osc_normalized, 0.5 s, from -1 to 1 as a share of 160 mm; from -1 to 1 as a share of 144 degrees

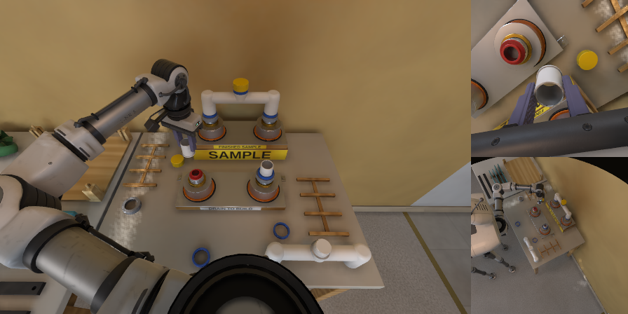R 674 212 971, 1 1 -100, 33 94 1, 37. Base. Camera 248 9 1420, 66 8 -75, 11 -99 0

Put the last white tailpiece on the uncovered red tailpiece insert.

[-0.330, -0.185, -0.090, 0.001, 0.000, 0.127, 0.40, 0.000, 0.000, 0.000]
